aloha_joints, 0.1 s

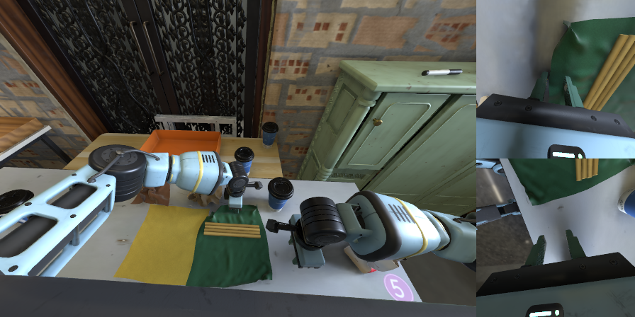R joints 79 43 -85 134 63 -94 -3, 303 -153 114, 0 -1 -100, 100 4 0, 40. L joints 97 8 -113 74 84 -62 -21, 489 29 13, 0 0 -100, -100 1 0, 31. Torso joints 460. Base. Head 3 45. Camera 160 4 630, 71 4 -71, 5 -100 0
[1.698, 0.147, -1.980, 1.294, 1.468, -1.090, -0.362, 0.28, 1.377, 0.755, -1.482, 2.339, 1.096, -1.639, -0.060, 0.36, 0.460, 0.000, 0.000, 0.000, 0.054, 0.786]

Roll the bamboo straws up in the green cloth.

[1.693, 0.146, -1.983, 1.289, 1.464, -1.085, -0.362, 0.28, 1.379, 0.755, -1.481, 2.338, 1.098, -1.639, -0.061, 0.36, 0.460, 0.000, 0.000, 0.000, 0.054, 0.786]
